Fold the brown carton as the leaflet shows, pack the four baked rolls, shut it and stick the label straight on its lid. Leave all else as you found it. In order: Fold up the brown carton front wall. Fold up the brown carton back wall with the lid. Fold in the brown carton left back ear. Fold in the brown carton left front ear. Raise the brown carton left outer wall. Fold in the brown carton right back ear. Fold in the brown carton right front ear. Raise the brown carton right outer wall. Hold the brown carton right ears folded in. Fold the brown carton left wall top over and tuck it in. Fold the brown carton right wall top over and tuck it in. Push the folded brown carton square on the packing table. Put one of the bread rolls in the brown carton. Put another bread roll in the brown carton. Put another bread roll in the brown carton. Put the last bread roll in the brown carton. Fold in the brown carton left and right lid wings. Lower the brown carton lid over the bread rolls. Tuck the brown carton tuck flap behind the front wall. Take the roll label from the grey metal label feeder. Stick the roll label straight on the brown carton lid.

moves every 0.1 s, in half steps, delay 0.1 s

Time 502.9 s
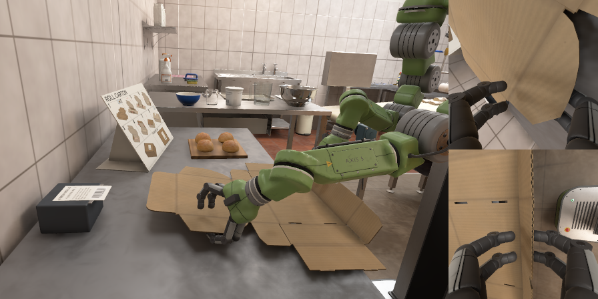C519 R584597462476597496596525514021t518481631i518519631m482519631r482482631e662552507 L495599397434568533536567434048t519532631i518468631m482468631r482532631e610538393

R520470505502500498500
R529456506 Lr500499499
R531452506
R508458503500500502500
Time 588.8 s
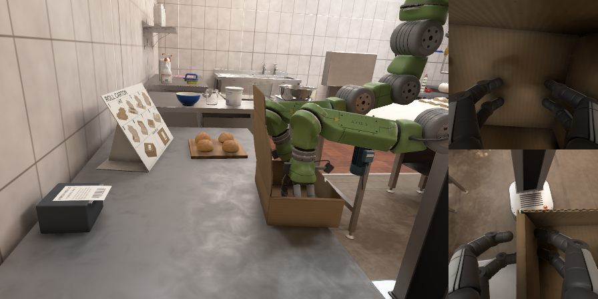C519 R571603476550586501502500400029t518478631i518524640m482529640r482489629e613537493 L556606430499600500507501400066t518541643i518459642m482459643r482541642e632541415

Lt501500500
Li500494502
hold
Lr500499501
Lm500500499
Lt500499500i500493502
Lm500499500
Lm500500501
Lm500500501
Lr500499501
hold
R500500502500500500500
hold
Ri500491497m500485496r500513493
Rt500506498i500479491m500473490r500520487
Rt500508497i500477489m500471488r500521485 Lt500501500
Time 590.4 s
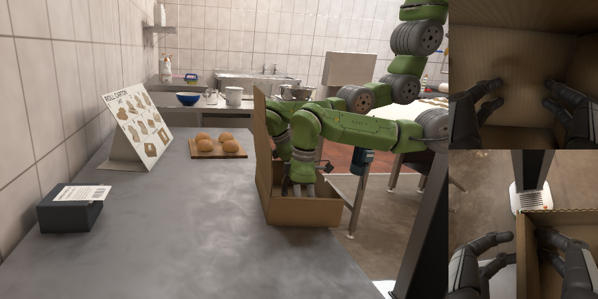C519 R571603476550586501502500400029t518479631i518523640m482529640r482489629e613537493 L556606429499600500507500400066t519541643i518459642m482459643r482541643e632541415

hold
Rt500502499i500481491m500476489
Ri500485493m500482492r500520487
Rt500511495i500482482m500481482r500528484
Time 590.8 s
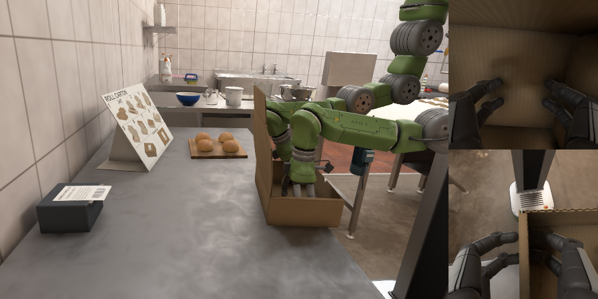C519 R571603477550586501502501400010t518486628i518512636m482513635r482492627e613537494 L556606430499600500507500400066t519541643i518459642m482459643r482541643e632541415

Rt500517491i500480476m500479477r500532483 Lr500499501
Rt500514493i500480477m500480477
Rt500509495r500531481
Ri500479482m500478481r500531476
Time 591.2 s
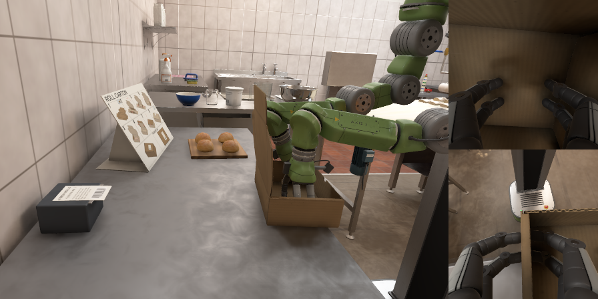C519 R571603477550586502502501400005t518493626i518514631m482514632r482494631e613537494 L556606430499600500507501400066t519541643i518459643m482459643r482541643e632541415

Rr500531475
hold
Ri500480485m500480484
R499498492498498498500t500505497i500485488m500484487r500527478
R499502490499498494500t500503499i500488491m500487490r500525481
R500506488499500492500t500501500i500491493m500490492r500523483
